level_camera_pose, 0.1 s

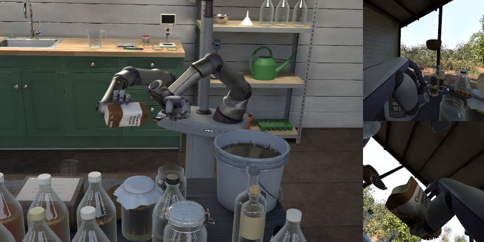R -204 536 1507, 6 11 -99, 15 -98 -10, 78, tips 18 1 137, 27 97 139, 6 93 138, -16 96 134. L 1 578 1534, 2 58 -82, -78 52 35, 0, tips 18 -41 112, 24 -58 113, 6 -37 101, -11 -28 77. Camera 856, 1 35 94, 100 -3 0
R449634627506511401515402490078t500500500i500500500m500500500r500500500 L500644633502558418422552535000t500500500i500500500m500500500r500500500

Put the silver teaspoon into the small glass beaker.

R449634627506510401515402490062t499517500i500496500m500492499r500499500 L504648627501558418422552536000t500500499i500501499m500499503r500500501
